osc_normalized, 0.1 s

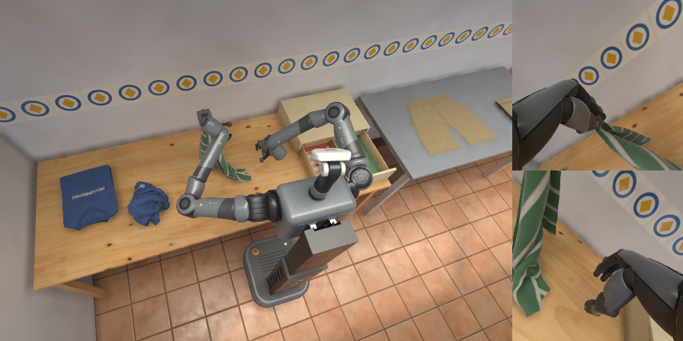R 518 41 1014, 11 2 -99, 98 16 11, 50, tips 17 14 124, 27 80 125, 6 80 124, -16 80 121. L 626 316 1227, 25 2 -97, -96 -10 -25, 0, tips 14 -41 123, 23 -46 123, 6 -50 125, -13 -48 121. Base. Camera -298 420 2379, 45 -20 -87, -28 -96 8

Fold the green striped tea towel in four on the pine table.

[-0.005, 0.004, 0.007, -0.003, -0.012, 0.012, -0.03, 0.000, 0.000, 0.000, 0.000, 0.000, 0.000, 0.000, 0.000, 0.000, 0.000, 0.000, 0.000, 0.022, -0.041, 0.073, 0.006, -0.026, 0.008, 1.00, 0.000, 0.000, 0.000, 0.000, 0.000, 0.000, 0.000, 0.000, 0.000, 0.000, 0.000, 0.000, 0.000, 0.000, 0.000]
